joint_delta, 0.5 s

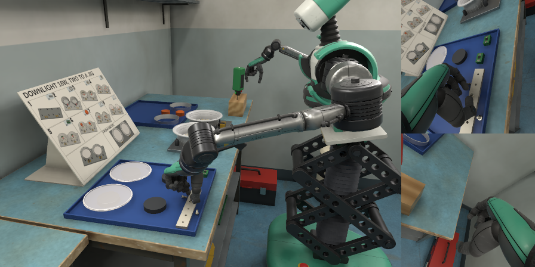R joints 141 124 -108 122 -106 75 -172, 383 -518 899, 1 -1 -100, 99 -17 1, 35, tips 15 13 125, 15 81 125, 6 43 74, -10 40 66, -22 39 59. L joints 106 92 -104 73 130 -69 -79, 444 559 804, -1 0 -100, -65 76 1, 5, tips 17 -32 106, 18 -62 108, 7 -43 74, -10 -41 65, -21 -39 59. Torso joints 158. Base. Camera 263 1178 1229, 22 -91 -36, -97 -24 0

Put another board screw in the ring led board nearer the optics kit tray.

R500500500500500500500501t501499500i501499500m500500500r500501499l500500500 L488497492498512515487500t500500500i500501500m500500500r500501501l501500499
